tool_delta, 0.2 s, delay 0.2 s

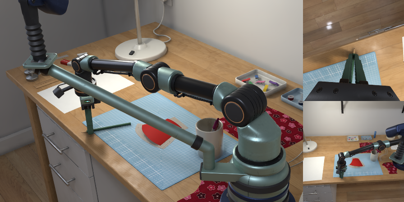R -264 843 1336, -5 100 4, -21 -5 98, 7. Camera 1578, -4 49 87, 100 8 0

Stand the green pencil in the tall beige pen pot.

R496497487500500499493
